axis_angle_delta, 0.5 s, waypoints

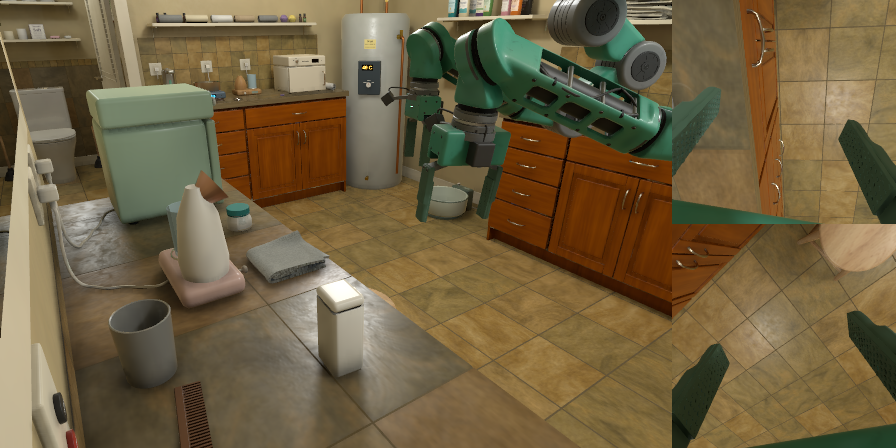R 354 -313 180, 8 5 -100, -20 -98 -7, 104. L 469 14 180, 7 -8 -99, -100 6 -8, 104. Base. Camera 880 589 459, -31 -86 -40, -94 34 -1

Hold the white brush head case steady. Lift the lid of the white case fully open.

right position: 0.0 0.0 -1.6
left position: 0.0 0.0 -1.5
base: 0.0 0.1 0.0
